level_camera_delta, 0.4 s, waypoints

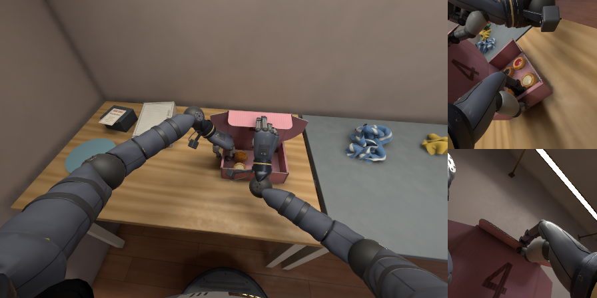R 127 425 478, 12 5 99, 0 -100 5, 0, tips 15 43 124, 21 55 125, 6 55 125, -10 43 56, -22 42 51. L -1 594 449, 0 100 -1, -99 0 13, 5, tips 15 -36 124, 23 -56 125, 6 -56 125, -10 -43 56, -22 -42 51. Base. Head 3 50. Camera 655, 0 77 64, 100 0 0

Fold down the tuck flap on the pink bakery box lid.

R500501501500500500500t505535479i499481491m499480489r500499500l500500500 L500500501500500500495t501491497i499505498m500505498r500501500l500500500 B500500500
